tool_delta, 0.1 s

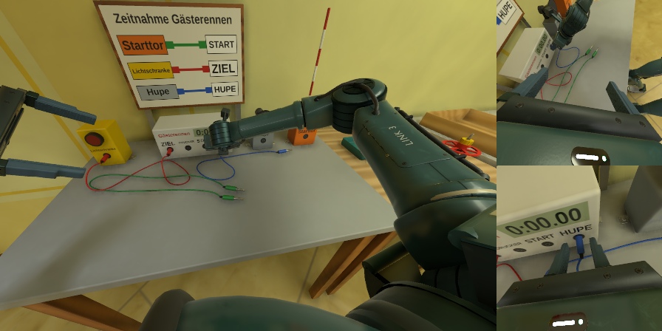R -100 338 548, -15 62 77, 98 1 19, 38. L -295 152 255, 65 61 46, 27 38 -89, 110. Base. Camera 397, 0 62 78, 100 0 0

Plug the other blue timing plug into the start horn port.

R500505474498500501500 L500500500 B500500500
